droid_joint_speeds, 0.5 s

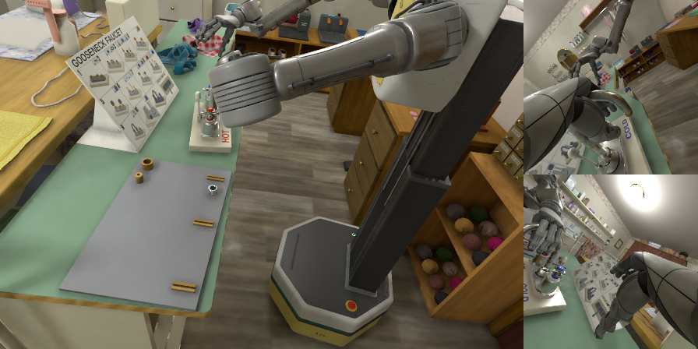R joints 58 66 -87 87 21 31 52, 698 -210 1032, 27 55 -79, 35 70 62, 104, tips 9 -10 133, 25 112 135, 6 113 135, -11 113 131. L joints 64 54 -94 117 16 -14 55, 546 3 980, 12 -32 -94, -33 88 -34, 29, tips 15 -28 134, 25 -73 136, 6 -73 135, -12 -73 131. Torso joints 815. Base. Camera 273 934 1479, 11 -75 -66, -96 -25 12

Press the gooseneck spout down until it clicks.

[0.00, 0.00, 0.00, 0.00, 0.00, 0.00, 0.00, 0.00, 0.000, 0.000, 0.000, 0.000, 0.000, 0.000, 0.000, 0.000, 0.000, 0.000, 0.000, 0.000, 0.07, 0.01, -0.07, -0.06, 0.06, 0.12, -0.04, 0.72, 0.000, 0.000, 0.000, -0.002, 0.002, 0.000, 0.000, 0.000, 0.000, 0.000, 0.000, 0.000, 0.000, 0.000, 0.000, 0.000]
